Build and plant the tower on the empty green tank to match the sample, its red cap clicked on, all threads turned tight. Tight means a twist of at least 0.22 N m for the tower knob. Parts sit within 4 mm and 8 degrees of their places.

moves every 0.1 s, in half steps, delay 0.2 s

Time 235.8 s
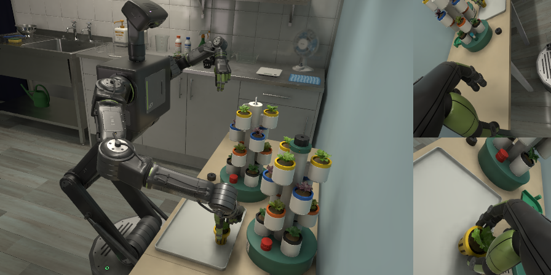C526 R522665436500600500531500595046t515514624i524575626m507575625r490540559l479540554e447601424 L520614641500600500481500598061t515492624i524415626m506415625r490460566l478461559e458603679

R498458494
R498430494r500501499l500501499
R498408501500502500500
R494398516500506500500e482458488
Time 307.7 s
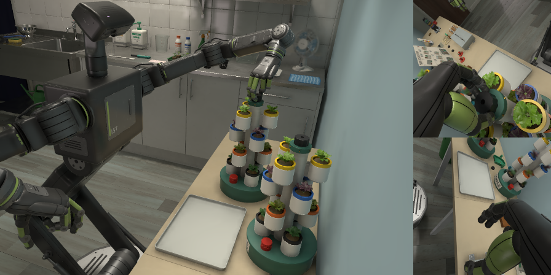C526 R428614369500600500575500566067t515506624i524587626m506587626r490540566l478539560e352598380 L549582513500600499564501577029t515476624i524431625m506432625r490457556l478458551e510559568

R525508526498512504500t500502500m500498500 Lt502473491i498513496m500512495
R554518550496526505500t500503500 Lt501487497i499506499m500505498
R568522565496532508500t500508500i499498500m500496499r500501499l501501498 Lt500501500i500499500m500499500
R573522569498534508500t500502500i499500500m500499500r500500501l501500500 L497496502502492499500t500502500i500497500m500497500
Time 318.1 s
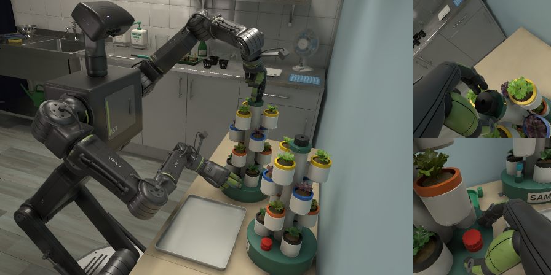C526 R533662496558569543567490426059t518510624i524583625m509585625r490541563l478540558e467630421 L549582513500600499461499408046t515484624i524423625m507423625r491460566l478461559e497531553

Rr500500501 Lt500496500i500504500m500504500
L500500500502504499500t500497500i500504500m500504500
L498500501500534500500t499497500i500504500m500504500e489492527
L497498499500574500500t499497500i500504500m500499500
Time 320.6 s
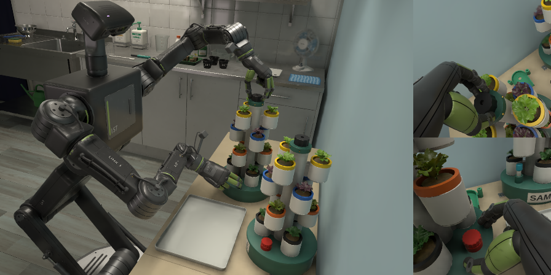C526 R533662496558569543567489426059t519510624i524584625m509584625r490541565l479540559e467630421 L549583512500600500406500535030t516476624i524431625m506431625r490459557l478458551e492546588

L499498498499552498500
hold
hold
L499498496501508502500
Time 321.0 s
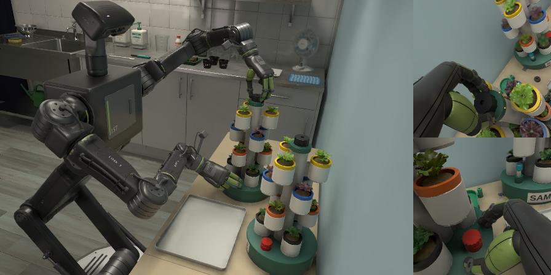C526 R533662496558569543567489426059t519510624i524584625m509584625r490541565l479540559e467630421 L549583513500600500427501568029t516476624i524431626m506431625r490457556l478458551e494553592

L499498496501544502500e522536497
L498498497500578500500
L499498498500562500500
L499498496500526500500
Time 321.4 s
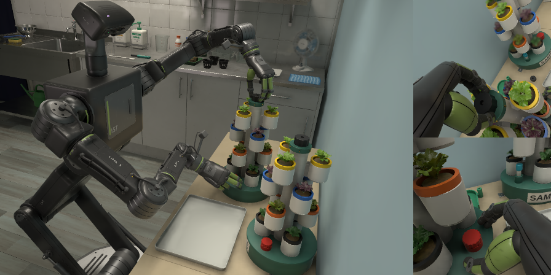C526 R533662496558569543567489426059t519510624i524584625m509584625r490541565l479540559e467629421 L549583512500600500438500578029t515476624i524432625m506432625r490457556l478458551e496556591

hold
Lt497468489
L498498497500506500500
L498498497501542502500
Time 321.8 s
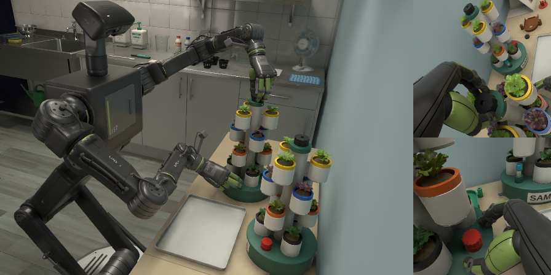C526 R533662496558569543567489426059t519510624i524584625m509584625r490541565l479540559e467629421 L549583513500600500461500592029t517476624i524432625m505432625r490457556l478458551e498559590

L498498497501578502500
L498498497500564500500
L498498497499528498500
Lt496467488m501512495
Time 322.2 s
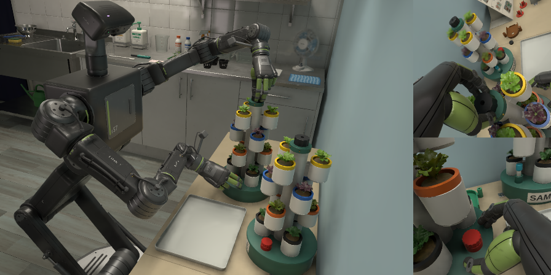C526 R533662496558569543567489426059t519510624i524584625m509584625r490541565l479540559e467629421 L549583513500600500489500599029t517476624i524432625m505432625r490457556l478458551e502561586

hold
L498498497502506499500
L498498497502542499500t495467488
L498498497501578502500
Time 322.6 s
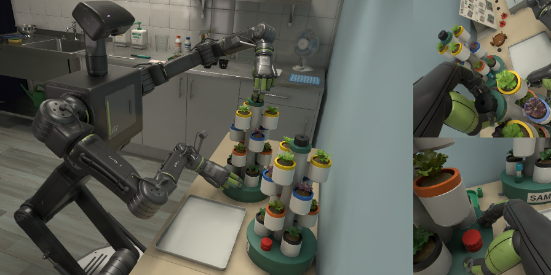C526 R533662496558569543567489426059t519510624i524584625m509584625r490541565l479540559e467629421 L549583513500600499501501600029t518476624i524432625m506433625r490457556l478458551e503561584

L498498497501564502500
L495498496500528500500t494468488
hold
hold
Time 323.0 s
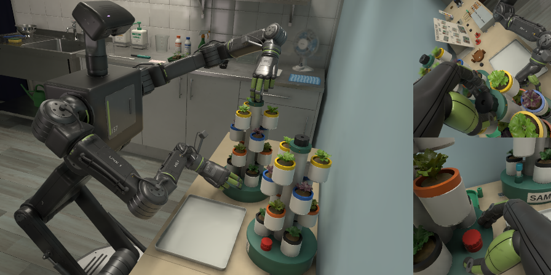C526 R533662496558569543567490426059t519509624i524584625m509584625r490541565l479540559e467629421 L550583512500600500538500593029t518476625i524432625m506433625r490457556l478458551e509562575

L496498498502530499500e510492472
L496498498502552499500t492468488
L496498498501540502500
hold
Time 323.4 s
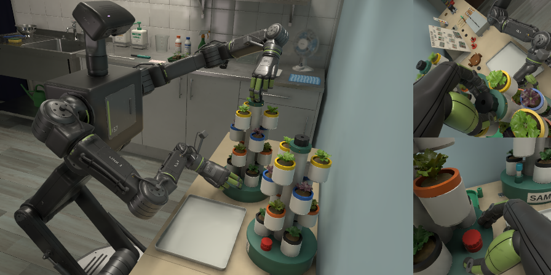C526 R533662496558569543567489426059t519510624i524584625m509584625r490541565l479540559e467630421 L549583512500600499547500588029t518476624i524432625m506433625r490457556l478458551e510561573

hold
L494498499t497476493i499513496m500508497
Lt497491498i500504499m500503499
Lt500501500i500499500m500499500
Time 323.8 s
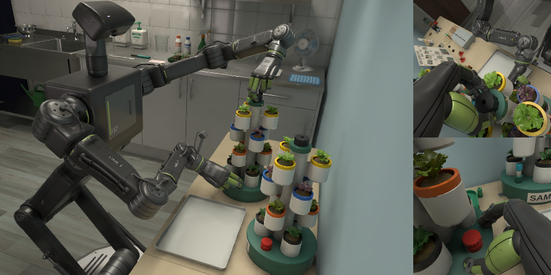C526 R533662496558569543567489426059t519509624i524584625m509584625r490541565l479540559e467630421 L550583512500600499561501579029t518476624i524432626m506434625r490457556l478458551e511561568

Lt499503500i500497500m500497500
Lt499504500i500495500m500495500
Lt498515499i500484500m501482500r500502504l500502504
Lt497515499i500487500m501484500r500501504l500501503
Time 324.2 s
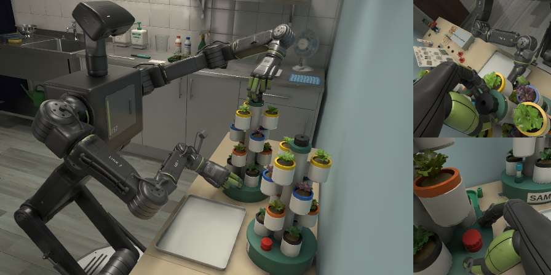C526 R533662496558569543567489426059t519510624i524584625m509584625r490541565l479540559e467630421 L549583512500600499561501579034t519480625i524430626m505431625r490457556l478458551e511561568

Lt497508500m501490500r500502507l501502506
Ll500500503
Lt499498500r500500503l500500503
Lr500500502l500500502
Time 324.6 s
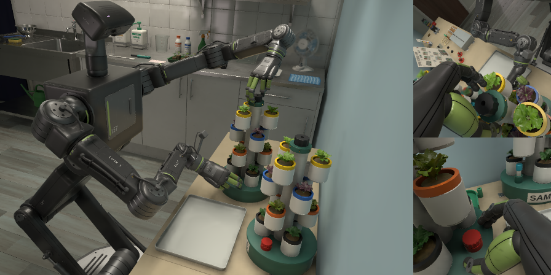C526 R533662496558569543567489426059t519510624i524584625m509584625r490541565l479540559e467630421 L549583512500600500562500579062t516493624i524416626m506415625r490459562l478460556e511561568

Lt500499500r500500502
hold
Lr500500501l501500501
R498510497 L497494499r500500501
R495492496 L497474499l500501501
R490470490e508484490 L491452501500498500500l500501501
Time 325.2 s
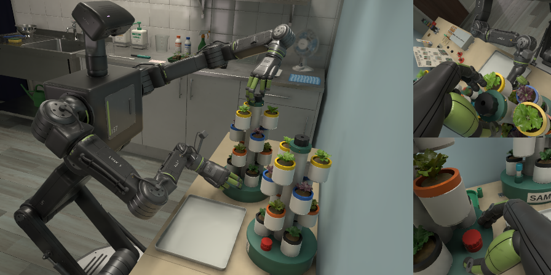C526 R533662496558569543567489426059t519510624i524584625m509584625r490541565l479540559e467630421 L549583512500600500562500579060t515491624i524416626m506416625r490460565l479460559e511561568

R471454469m498500500e504482466 L465452516499488498500
R450452447t499499500r500500501l500499501e491486444 L437464536501476497500
R448460431e479488427 L420486550502470499500
R462464419l500500501e472482420 L416502550500468500500
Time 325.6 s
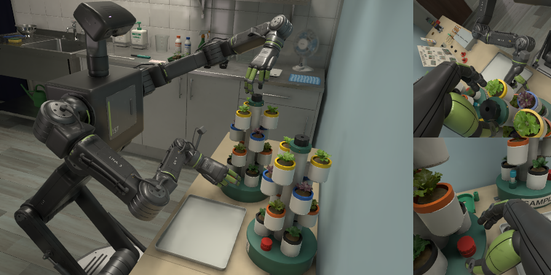C526 R530656491557570542566490426059t516510624i524584625m506584625r490541565l479540559e468627418 L545575515500600500557500582060t515491624i524416626m506416625r490460566l479461560e510558570

R482472410e467476416 L419514548498466501500
R496476406e461470415 L421516547498466501500
R502478404e457466416 L421518547501466502500
R502476407e454464422 L419514548501468502500
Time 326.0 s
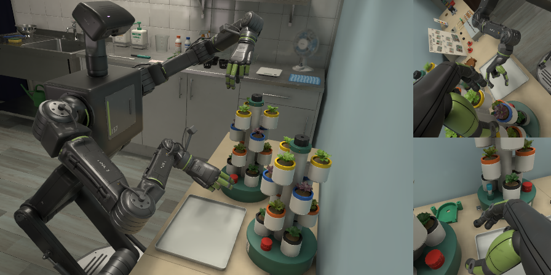C526 R523649474557570542566491426060t515509624i524584625m506584625r490541566l479539560e462623401 L527576526501600500535500594060t515491624i524416626m506416625r490460566l479461560e498562592

R499480421499500498500 L417514549500468500500
R500484437 L420514550498468501500
R500492464 L428512544498472501500
R499496488 L443510534501478502500
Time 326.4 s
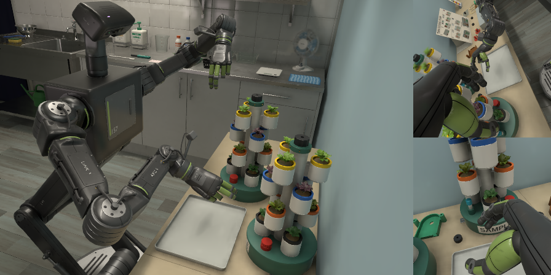C526 R523645455557570542566490426060t515509624i524584625m506584625r490541566l479539560e452616384 L510579537501600500510500599060t515491624i524416626m506416625r490460566l479461560e482571608

L469506519501486502500
L491500504
hold
hold
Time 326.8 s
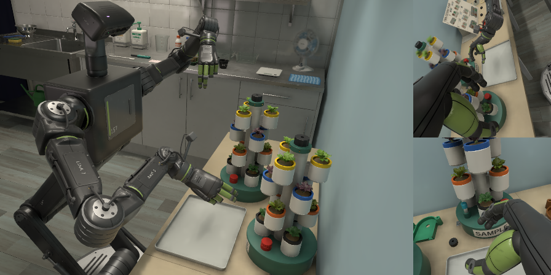C526 R523644453557570542566490426060t515509624i524584625m506584625r490541566l479539560e449615381 L500582543500600499496501600060t515491624i524416626m506416625r490460566l479461560e471579615

hold
hold
hold
hold
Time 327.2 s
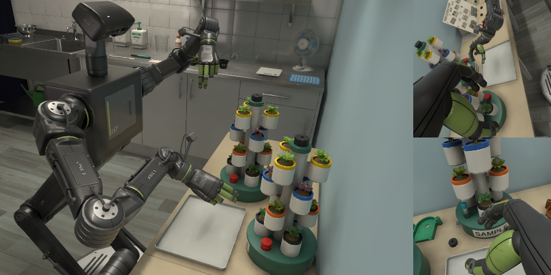C526 R524644452557570542566490426060t515509624i524584625m506584625r490541566l479539560e449615381 L501581543500600500496500600060t515491624i524416626m506416625r490460566l479461560e471579615

hold
hold
hold
hold
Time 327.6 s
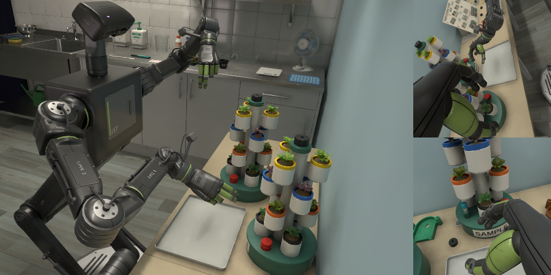C526 R524644453557570542566490426060t515509624i524584625m506584625r490541566l479539560e449615381 L501581543500600500496500600060t515491624i524416626m506416625r490460566l479461560e471579615

hold
hold
hold
hold
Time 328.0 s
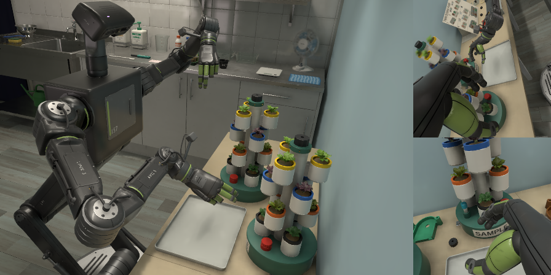C526 R524644453557570542566490426060t515509624i524584625m506584625r490541566l479539560e449615381 L501581543500600500496500600060t515491624i524416626m506416625r490460566l479461560e471579615

done
